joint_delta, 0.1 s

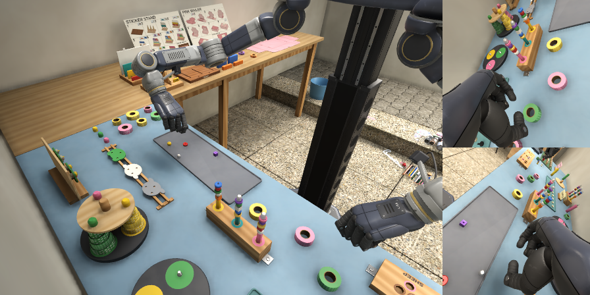R joints 49 63 -64 56 92 -94 -89, 523 -287 938, 0 3 -100, -3 100 3, 13, tips 18 27 107, 17 67 108, 7 44 74, -10 40 66, -22 39 59. L joints 80 63 -84 90 89 -67 -45, 471 319 942, 1 -2 -100, -66 75 -2, 11, tips 18 -29 106, 17 -65 108, 7 -44 74, -10 -40 66, -22 -39 60. Torso joints 631. Base. Camera 907 356 1444, -53 -58 -62, -74 67 0

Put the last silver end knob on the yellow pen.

R498465492441472524432501t500500500i500500500m500500500r500500500l501500500 L500500500499500500500501t500500500i501500500m500500500r500500500l500500500 B500500500
